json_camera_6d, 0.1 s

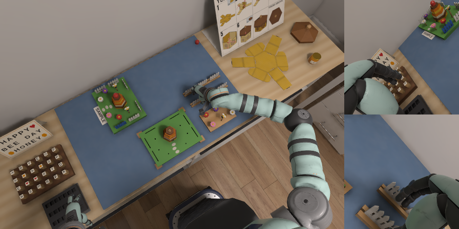R 122 -79 1104, 0 32 95, -52 -81 27, 44, tips 12 11 104, 20 67 105, 5 68 105. L -292 317 787, 0 32 95, 53 80 -28, 81, tips 13 10 103, 18 -89 104, 3 -89 105. Base. Camera 1098, 0 -32 -95
{"right": {"position": [0.122, -0.079, 1.104], "rotation": [-0.851, 0.497, -0.166, -0.524, -0.806, 0.274], "gripper": 0.044, "thumb": [0.012, 0.011, 0.104], "index": [0.020, 0.067, 0.105], "middle": [0.005, 0.068, 0.105]}, "left": {"position": [-0.292, 0.317, 0.787], "rotation": [0.850, -0.499, 0.168, 0.526, 0.804, -0.276], "gripper": 0.081, "thumb": [0.013, 0.010, 0.103], "index": [0.018, -0.089, 0.104], "middle": [0.003, -0.089, 0.105]}, "base": [0.000, 0.000, 0.000]}

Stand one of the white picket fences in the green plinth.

{"right": {"position": [0.121, -0.074, 1.122], "rotation": [-0.851, 0.497, -0.166, -0.524, -0.806, 0.274], "gripper": 0.028, "thumb": [0.013, 0.022, 0.104], "index": [0.020, 0.058, 0.105], "middle": [0.005, 0.058, 0.105]}, "left": {"position": [-0.292, 0.317, 0.787], "rotation": [0.850, -0.499, 0.168, 0.526, 0.804, -0.276], "gripper": 0.081, "thumb": [0.013, 0.010, 0.103], "index": [0.018, -0.089, 0.104], "middle": [0.003, -0.089, 0.105]}, "base": [0.000, 0.000, 0.000]}
